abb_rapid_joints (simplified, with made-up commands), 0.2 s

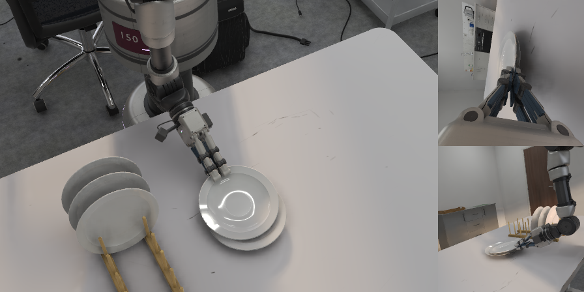R joints -27 70 118 -24 -74 87, 478 334 48, 57 72 -40, -25 -31 -92, 4. Torso joints 59. Camera 1203 591 1227, -55 -19 -81, -31 95 -2
MoveAbsJ [-26.6,70.0,118.0,-23.5,-74.0,86.5], v10, fine, tool0;
g_MoveTo 3.8;
Set_torso [58.7];

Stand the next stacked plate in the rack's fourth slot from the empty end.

MoveAbsJ [-26.2,65.7,121.0,-24.0,-71.8,87.0], v100, fine, tool0;
g_MoveTo 0.0;
